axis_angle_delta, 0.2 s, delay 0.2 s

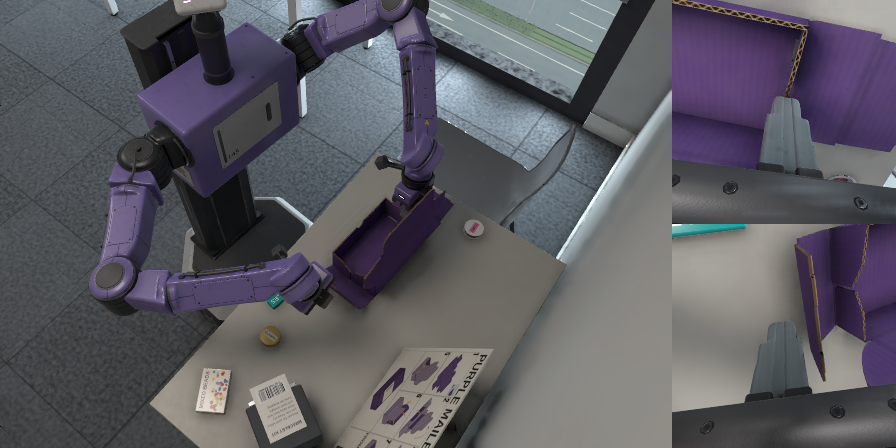R 518 -169 100, 0 34 -94, -2 94 34, 0. L 511 138 63, 3 -9 -100, -2 100 -9, 0. Base. Camera 868 -528 1230, -34 39 -86, 74 67 1

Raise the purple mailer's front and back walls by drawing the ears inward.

right position: 0.3 -1.5 -3.6; rotation: 0.99 0.14 0.01 5.7
left position: 0.2 0.0 -1.0; rotation: -0.12 0.98 -0.15 0.7
base: 0.0 0.0 0.0
